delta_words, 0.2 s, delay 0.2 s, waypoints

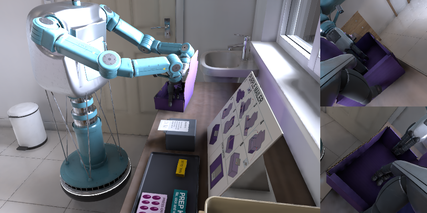R 45 556 1112, -8 96 -28, 26 29 92, 82, tips 19 -5 124, 23 93 125, 4 92 125. L 92 558 1299, -2 100 -8, 29 8 95, 3, tips 18 -43 121, 16 -60 125, 4 -62 123. Base. Camera 586, -2 46 89, 100 4 0

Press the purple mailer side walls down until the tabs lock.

R right 14 down 13 away 1 tipnear 2 cw 2 tipleft 1 close 3t496504500i498501500m500501500 L right 21 down 10 away 3 tipaway 1 cw 1 close 2t502476487i504521491m500505498 B500501500
